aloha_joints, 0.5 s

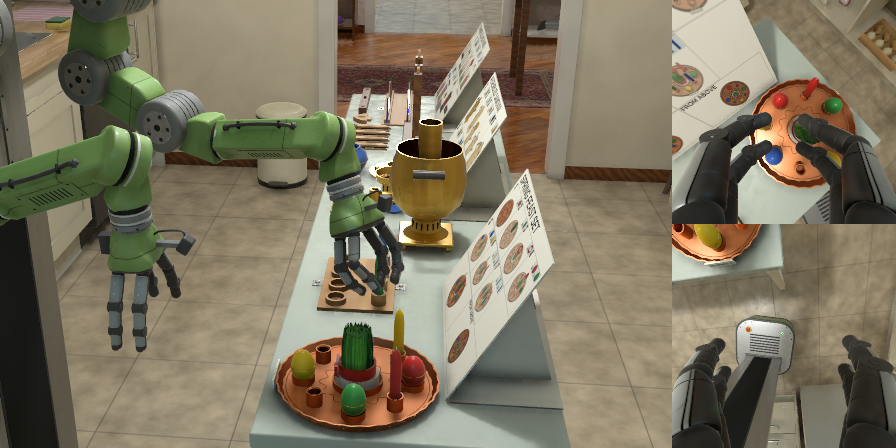R joints -7 -60 71 99 131 138 -143, 312 -158 202, 4 6 -100, 14 -99 -5, 126, tips 18 -74 147, 18 74 147, -18 74 147, -18 -74 147. L joints -6 -18 71 45 36 -86 92, 597 99 178, 42 -22 -88, -47 -88 0, 28, tips 18 22 146, 18 -22 146, -18 -21 146, -18 22 146. Torso joints 775. Base. Camera 950 -1197 869, -29 87 -40, 95 31 0
[-0.103, -0.308, 1.246, 0.781, 0.624, -1.497, 1.607, 0.22, 0.018, 0.022, 0.146, 0.018, -0.022, 0.146, -0.018, -0.021, 0.146, -0.018, 0.022, 0.146, -0.115, -1.045, 1.247, 1.728, 2.281, 2.406, -2.488, 1.00, 0.018, -0.074, 0.147, 0.018, 0.074, 0.147, -0.018, 0.074, 0.147, -0.018, -0.074, 0.147, 0.775, 0.000, 0.000, 0.000]

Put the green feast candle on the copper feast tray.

[0.179, -0.502, 1.342, 0.900, 0.764, -1.597, 1.419, 0.23, 0.018, 0.023, 0.147, 0.018, -0.023, 0.147, -0.018, -0.022, 0.147, -0.018, 0.022, 0.146, -0.116, -1.044, 1.247, 1.727, 2.280, 2.406, -2.487, 1.00, 0.018, -0.074, 0.147, 0.018, 0.074, 0.147, -0.018, 0.074, 0.147, -0.018, -0.074, 0.147, 0.775, 0.000, 0.000, 0.000]
